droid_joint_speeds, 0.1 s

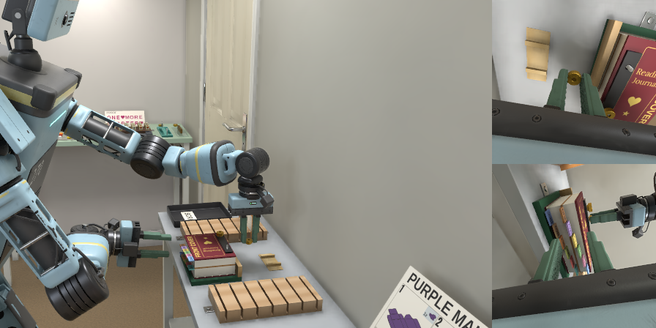R joints 53 6 -99 99 -51 -91 2, 387 81 60, 98 15 -14, 14 3 99, 36. L joints 81 0 -46 53 39 -100 132, 607 72 84, 0 0 -100, -99 -13 0, 19. Torso joints 453. Base. Camera 411 -1245 665, 13 95 -27, 99 -12 4

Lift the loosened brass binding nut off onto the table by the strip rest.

[0.00, 0.00, 0.00, -0.01, 0.00, 0.00, 0.00, 0.67, -0.10, -0.05, -0.15, -0.36, 0.00, 0.43, -0.86, 1.00, 0.000, 0.000, 0.000, 0.00]
